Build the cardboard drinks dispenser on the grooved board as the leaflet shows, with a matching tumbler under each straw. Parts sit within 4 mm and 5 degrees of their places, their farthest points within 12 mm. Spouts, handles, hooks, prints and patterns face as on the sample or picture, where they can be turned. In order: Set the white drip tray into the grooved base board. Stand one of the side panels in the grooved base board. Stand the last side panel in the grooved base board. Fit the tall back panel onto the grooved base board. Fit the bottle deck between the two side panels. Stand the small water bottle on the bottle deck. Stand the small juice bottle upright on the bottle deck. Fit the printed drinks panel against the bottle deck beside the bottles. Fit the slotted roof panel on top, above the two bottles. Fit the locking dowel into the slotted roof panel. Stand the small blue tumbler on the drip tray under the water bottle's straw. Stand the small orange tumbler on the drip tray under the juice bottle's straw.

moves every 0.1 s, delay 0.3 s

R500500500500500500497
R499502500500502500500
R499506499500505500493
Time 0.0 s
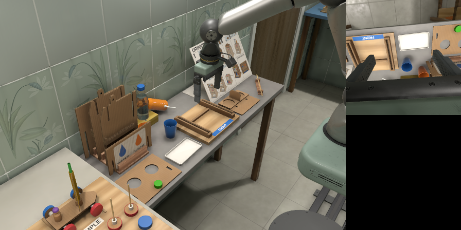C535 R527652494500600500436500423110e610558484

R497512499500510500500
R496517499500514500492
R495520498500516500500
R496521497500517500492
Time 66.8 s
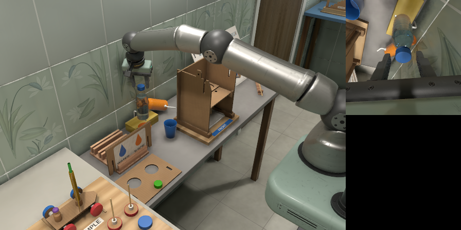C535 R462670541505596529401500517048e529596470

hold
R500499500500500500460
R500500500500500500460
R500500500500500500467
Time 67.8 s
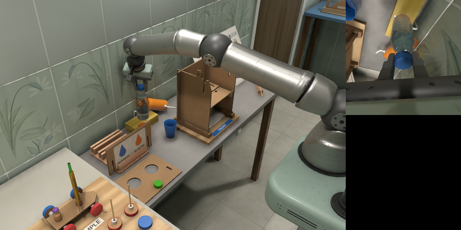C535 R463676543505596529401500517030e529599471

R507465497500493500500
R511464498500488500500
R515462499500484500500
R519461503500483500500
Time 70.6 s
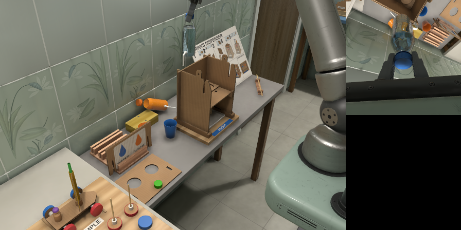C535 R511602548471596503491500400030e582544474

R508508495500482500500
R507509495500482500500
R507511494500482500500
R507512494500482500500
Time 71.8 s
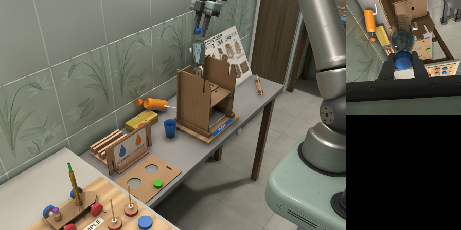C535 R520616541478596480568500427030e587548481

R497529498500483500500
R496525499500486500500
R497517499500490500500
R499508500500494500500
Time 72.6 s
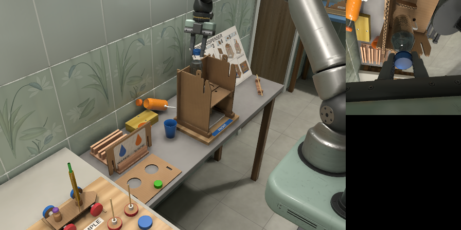C535 R519635539489596473593500463030e583557490

R499506500
R499513500501500500500
R499515500
R500512500
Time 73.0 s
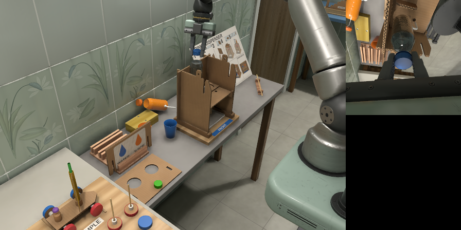C535 R519636539489596473593500464030e583557490

R501511500
R501511500
R500511500
R500510500
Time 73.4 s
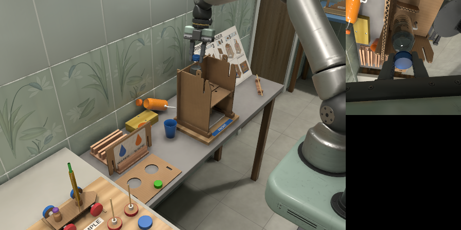C535 R519642539489596473593500464030e583558491

R500506500
hold
hold
hold
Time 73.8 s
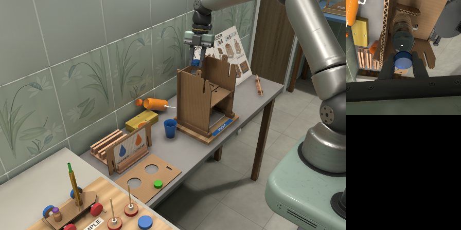C535 R519647539489596473593500464030e583560492

hold
R500500500500500500518
hold
hold
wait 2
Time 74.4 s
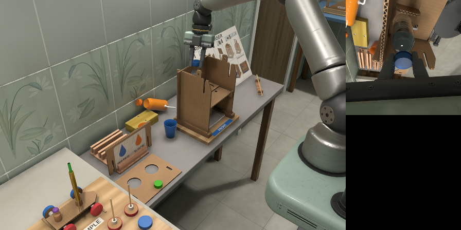C535 R519647539490596473593500464045e582560492

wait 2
R500486500
R498473499
R493473494502503501500
R488481489504506502500
R483485485506509503500
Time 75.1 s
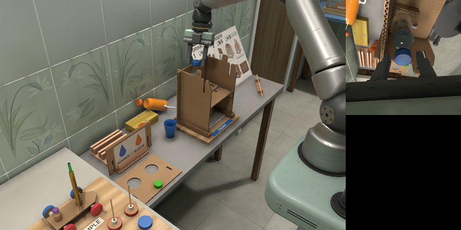C535 R519643539489596473593500464048e583559492

R480490483508510503500
R477498487509512504500
R476506492510514505500
R476512497511515505500
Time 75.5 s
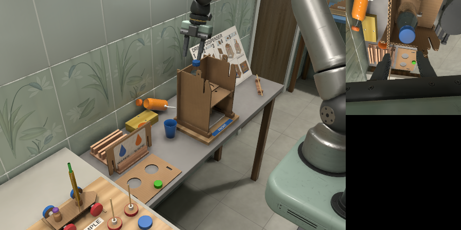C535 R514635535485597480590505456048e583552485

R476516499511514504500
R477519502511514505500
R478522504511515505500
R479523505511515505500
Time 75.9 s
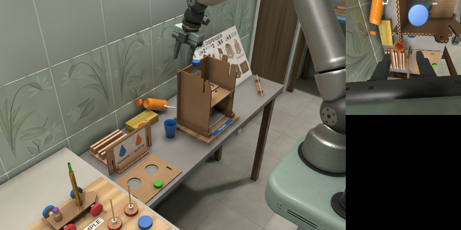C535 R502638531476597501577520439048e581547476

R479525506511515504500
R480526506511515504500
R480525506511515505497
R480526507511515505500
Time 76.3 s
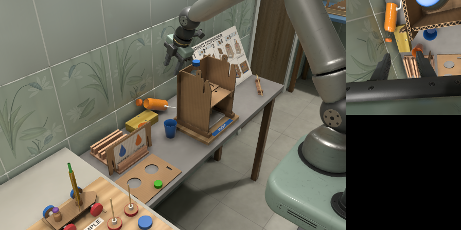C535 R493648533471593523560536428048e572547472

R480526508511515504500
R480525507511515504500
R481525506512514504500
R481525507512515504500
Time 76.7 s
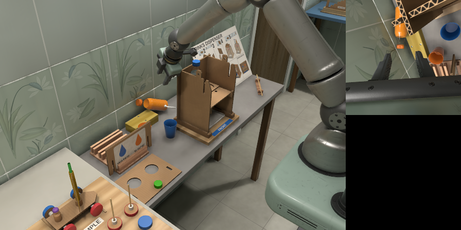C535 R485658535472587541542549424045e555553463

R480524507512515505500
R480524507512515505500
R481524506512515504500
R481525506511515504500e470573467
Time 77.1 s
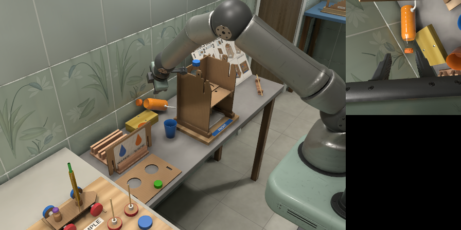C535 R475671539479575562519566427045e533568447

R482525506511515505497e478574476
R482525505511515505497e486572487
R483525505511515504500e493569498
R485522503510512503500
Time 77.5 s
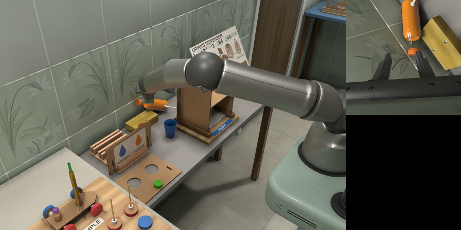C535 R468679541488564576501576435045e517596431

R488518503508510503500
R492511502505507503500
R496508502503504502500
R498503501
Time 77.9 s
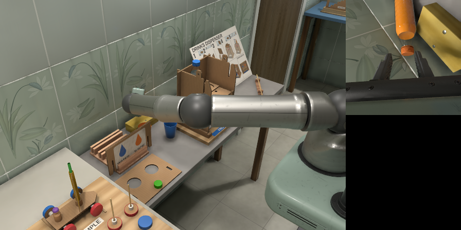C535 R460691543503550587482586452042e514624429

hold
R500500500
hold
hold
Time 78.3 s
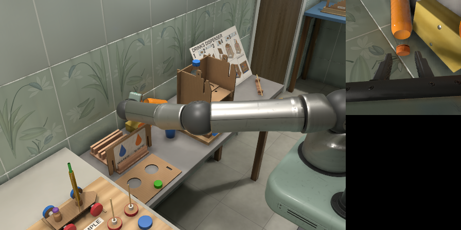C535 R458693544507546588477587456042e515633433

hold
R501503506
R501506513
R502508516500501500500
R501507515
R501507514
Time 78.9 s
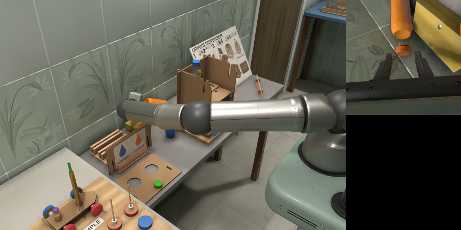C535 R458694545506546588477587456042e515634434

R501507513
R501504508
hold
hold
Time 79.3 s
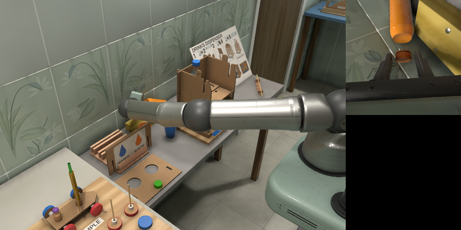C535 R459697551507546588477587456042e517637443

R499500500500500500460
R500500500500500500460
R500500500500500500470
hold
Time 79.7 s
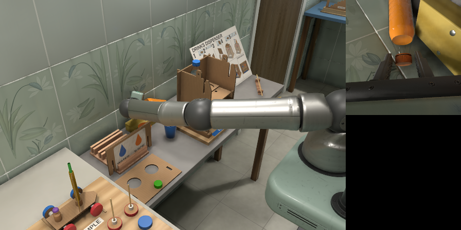C535 R459698553507546588477587456042e518638445

hold
hold
R504491501497500504500
R509481502494500508500
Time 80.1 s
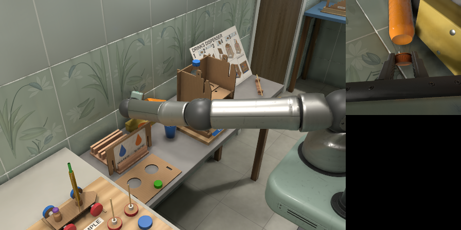C535 R459698553507546588477587456030e518639445

R513471502492500511500
R516465501491500512500
R518462501490501513500
R518461501491501512500
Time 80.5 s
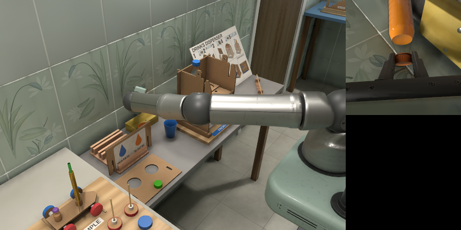C535 R461693554503553585469581450030e516631442

R518458503492500510500
R518455504494500508500
R518451505497500505500
R516451504498500503500
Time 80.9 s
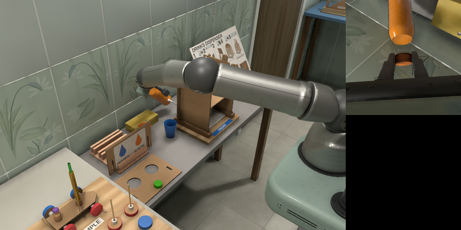C535 R469677554491564576455565439030e517603440

R515450504499500502500
R516450505499501502500
R516450505499501502500
R516450505499500502500
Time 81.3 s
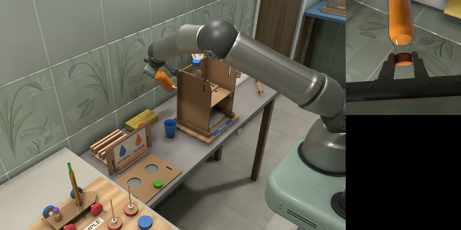C535 R475659556486568572450558436030e525579444

R516450505499500502500
R516449505499500503500
R516450504498500503500
R519452504498500503500e527476501
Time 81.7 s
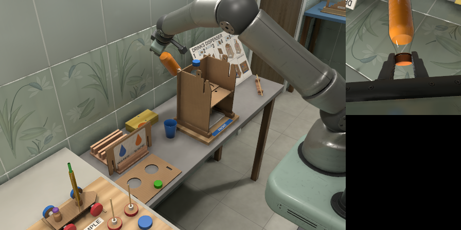C535 R482637558484569571448555435030e536563445

R525457503497500505500e531475501
R532464502495500508500e539472503
R540474500493500511500
R546485498491500512500
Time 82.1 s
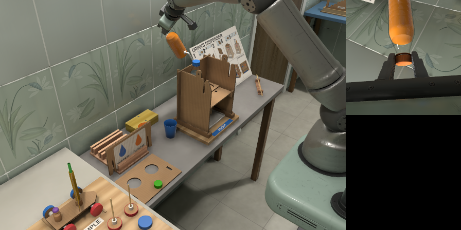C535 R490616560481571568445550433030e548551446

R548491497490500513500
R549493497490501514500
R549494496491501514500
R546495496491500513500
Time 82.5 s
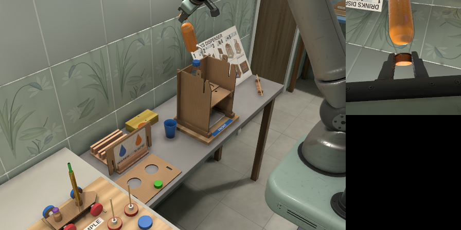C535 R509604560468574558438530428030e568539449

R536495497493500510500
R524497499495500507500
R512498499
hold
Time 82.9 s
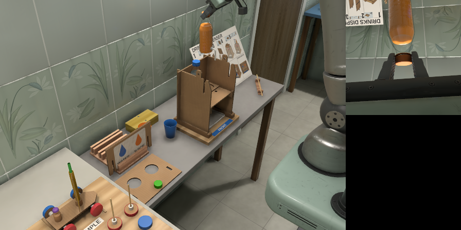C535 R527602558454574549434508426030e588532450

hold
hold
R501513500
R500526501500499501500
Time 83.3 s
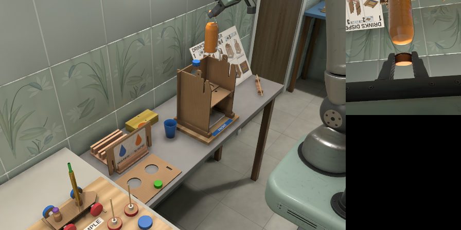C535 R534601558449573546433500425030e592531450

R499533501
R500533501499499500500
R500533500
R500533500
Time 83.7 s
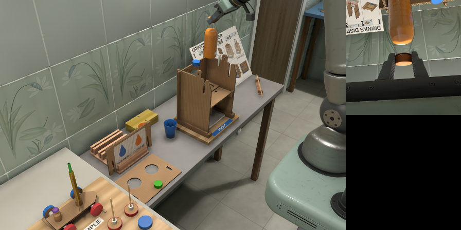C535 R534609558448573545434500425030e592532452

R500533500
R500532500
R500528500
R500521500
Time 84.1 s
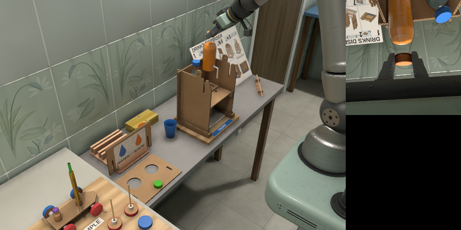C535 R534622559448573544435499424030e590534458

R500510500
hold
R501499499
hold
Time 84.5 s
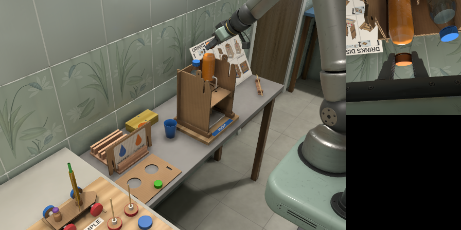C535 R533635559448573544435499424030e590537465

R500500500
R500504500e496501501
R501508500e497502504
R501510499
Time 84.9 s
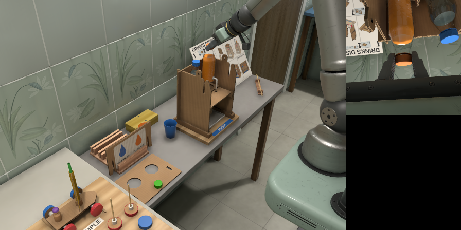C535 R534635559448573544435499424030e590537465

R501510499
R500510500
R500511500
R501511500
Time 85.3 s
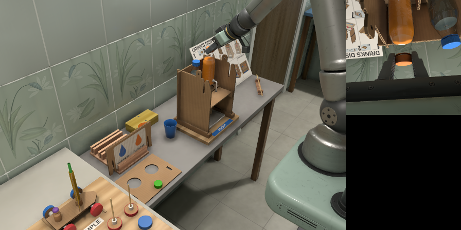C535 R534639559448573544434499424030e589538467

R501509499
R500505499
R500501500
hold
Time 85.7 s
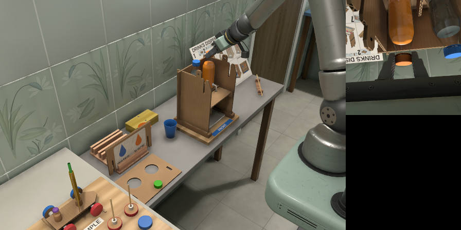C535 R534643559448573544435499424030e589540470

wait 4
R500499499
hold
hold
hold
R500499500500500500518
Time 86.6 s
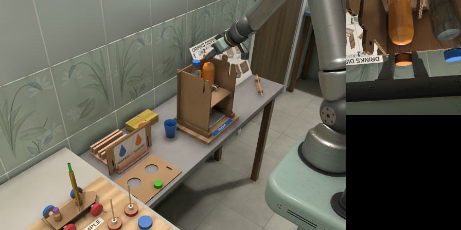C535 R534645559448573544435499424030e589541471

hold
hold
hold
hold
hold
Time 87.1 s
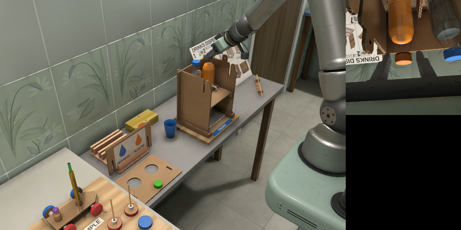C535 R534645559448573544435499424048e589540471

hold
hold
R500501500
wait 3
R503487497
R505475493499501500500
R500477488498504500500
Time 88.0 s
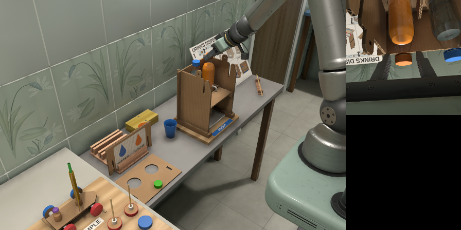C535 R534645559448573544435499424048e589541471

R491486486496507500500
R482492481493511499500
R476495475492514499500
R472497473491516499500
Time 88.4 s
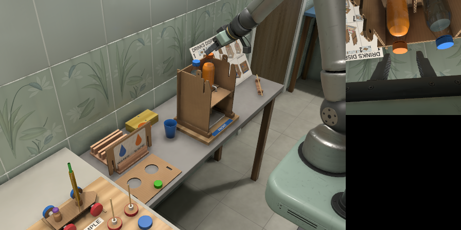C535 R534637555450574545432498427048e590537464

R472498474491517500500e471500473
R472501473491517500500
R472505473491516499496
R469509471491516499500
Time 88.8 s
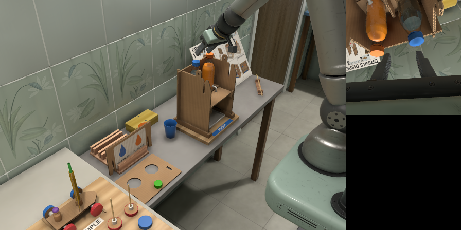C535 R525635546459580545420492441048e581535453

R468513470491517499500
R468517470490517499500
R467520470490517499494
R468523470491517500500
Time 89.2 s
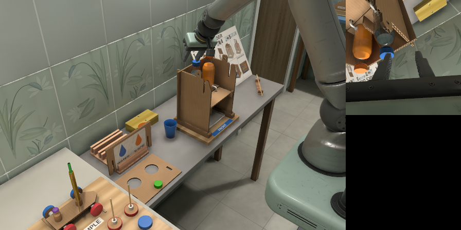C535 R513637534471586542408486464044e566538442

R467525469491517500497
R467526470490517499500
R467526470490516499497
R467526469491516500500
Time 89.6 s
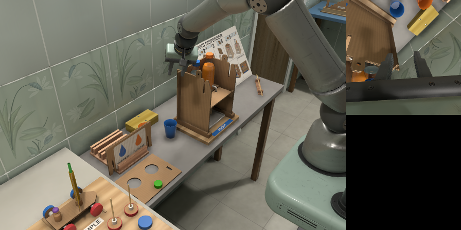C535 R497646519483592535401484494035e549547432

R466527469491517500497
R466527469491517499500e475533492
R466526469490516499496e477534495
R466525469490516500500
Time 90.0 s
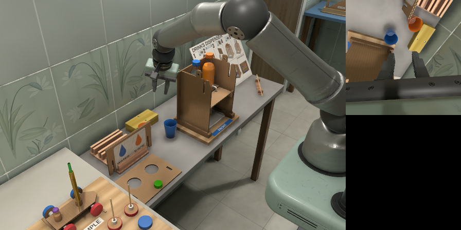C535 R482658505492597524403487522029e536559426

R467526470491517500500
R468524472491516500500
R470522473492514500497
R478516480494510500500
